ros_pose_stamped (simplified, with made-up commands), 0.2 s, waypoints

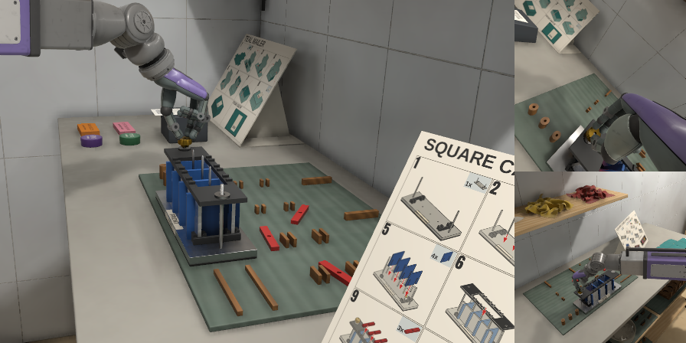R 656 267 948, -1 0 -100, 100 9 -1, 8, tips 15 37 121, 23 59 122, 6 62 122, -8 29 72, -17 31 63. Base. Camera 300 -744 1229, 43 84 -32, 90 -44 4
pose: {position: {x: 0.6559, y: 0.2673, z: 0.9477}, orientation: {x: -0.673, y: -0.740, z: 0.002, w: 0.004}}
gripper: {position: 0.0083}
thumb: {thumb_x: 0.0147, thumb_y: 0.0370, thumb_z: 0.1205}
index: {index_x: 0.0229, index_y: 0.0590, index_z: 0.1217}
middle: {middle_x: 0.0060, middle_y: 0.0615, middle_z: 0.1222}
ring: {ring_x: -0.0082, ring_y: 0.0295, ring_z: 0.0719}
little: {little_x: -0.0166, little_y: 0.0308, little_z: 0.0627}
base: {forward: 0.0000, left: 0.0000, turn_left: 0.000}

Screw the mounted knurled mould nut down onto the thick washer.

pose: {position: {x: 0.6568, y: 0.2675, z: 0.9424}, orientation: {x: -0.839, y: -0.544, z: 0.003, w: 0.002}}
gripper: {position: 0.0000}
thumb: {thumb_x: 0.0174, thumb_y: 0.0536, thumb_z: 0.1137}
index: {index_x: 0.0220, index_y: 0.0539, index_z: 0.1205}
middle: {middle_x: 0.0057, middle_y: 0.0515, middle_z: 0.1182}
ring: {ring_x: -0.0082, ring_y: 0.0285, ring_z: 0.0679}
little: {little_x: -0.0157, little_y: 0.0302, little_z: 0.0600}
base: {forward: 0.0000, left: -0.0001, turn_left: 0.000}
